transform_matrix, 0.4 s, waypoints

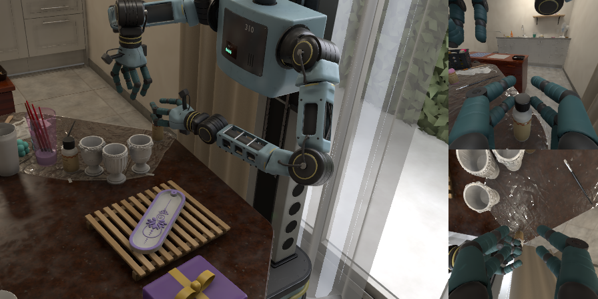R 398 -131 192, 0 0 -100, 24 -97 0, 40, tips 19 -28 131, 19 28 131, -19 28 131, -19 -28 131. L 309 -133 110, 24 -97 -10, -97 -24 0, 21, tips 19 19 131, 19 -19 131, -19 -20 131, -19 18 131. Camera 942 1022 786, -52 -67 -52, -82 57 8
right matrix: 0.970 0.242 0.005 0.398 0.242 -0.970 -0.002 -0.131 0.004 0.003 -1.000 0.192; gripper: 0.040; thumb: 0.019 -0.028 0.131; index: 0.019 0.028 0.131; middle: -0.019 0.028 0.131; ring: -0.019 -0.028 0.131
left matrix: 0.024 -0.970 0.241 0.309 -0.100 -0.242 -0.965 -0.133 0.995 -0.001 -0.103 0.110; gripper: 0.021; thumb: 0.019 0.019 0.131; index: 0.019 -0.019 0.131; middle: -0.019 -0.020 0.131; ring: -0.019 0.018 0.131

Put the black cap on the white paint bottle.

right matrix: 0.690 0.723 0.003 0.399 0.723 -0.690 0.001 -0.131 0.003 0.002 -1.000 0.192; gripper: 0.026; thumb: 0.019 -0.021 0.131; index: 0.019 0.020 0.131; middle: -0.019 0.021 0.131; ring: -0.019 -0.022 0.131
left matrix: 0.027 -0.971 0.239 0.309 -0.099 -0.241 -0.965 -0.133 0.995 0.003 -0.103 0.110; gripper: 0.045; thumb: 0.019 0.031 0.132; index: 0.019 -0.032 0.131; middle: -0.019 -0.029 0.130; ring: -0.019 0.029 0.130
